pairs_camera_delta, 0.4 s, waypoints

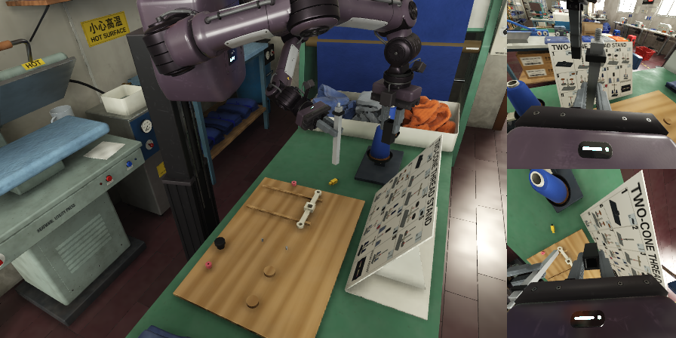R 376 -116 892, 10 82 57, 63 39 -67, 25. L 253 -116 989, 65 58 -49, -76 43 -49, 15. Base. Camera 756, -9 -82 -57

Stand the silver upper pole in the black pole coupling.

R: position x=+0 y=+0 z=+0 rotation rx=-0.1 ry=+0.0 rz=+0.0 grip=-25 | L: position x=+0 y=-1 z=+1 rotation rx=-0.1 ry=-0.2 rz=+0.4 grip=-15 | base forward=+35 left=+7 turn_left=+12.9
